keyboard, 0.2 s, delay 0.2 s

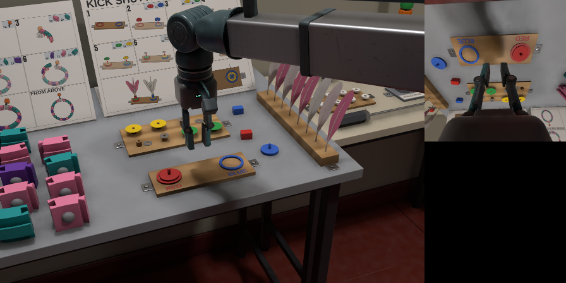R -42 503 813, -1 100 0, -94 -1 -33, 22. Base. Camera 585, -1 53 85, 100 3 0

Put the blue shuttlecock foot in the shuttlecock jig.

> d42 f15 w21
